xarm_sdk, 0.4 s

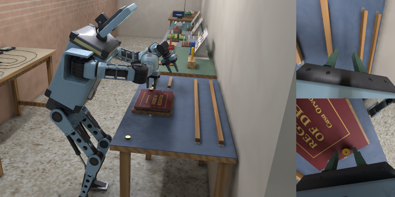R 421 139 68, 2 -1 -100, -94 35 -2, 44. L 563 360 129, 45 10 -89, 88 -24 42, 44. Base. Camera 639 -1756 778, -11 92 -39, 99 14 4
right.set_servo_cartesian([421.4, 138.7, 68.2, -178.7, -0.2, -110.3])
right.set_gripper_position(342)
left.set_servo_cartesian([563.0, 360.2, 128.6, 154.6, -11.1, 79.9])
left.set_gripper_position(337)
base.move(0.0, 0.0, 0.0)

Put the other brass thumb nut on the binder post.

right.set_servo_cartesian([431.8, 54.7, 101.4, -176.0, 4.1, -118.8])
left.set_servo_cartesian([563.0, 359.9, 128.8, 154.6, -11.1, 79.9])
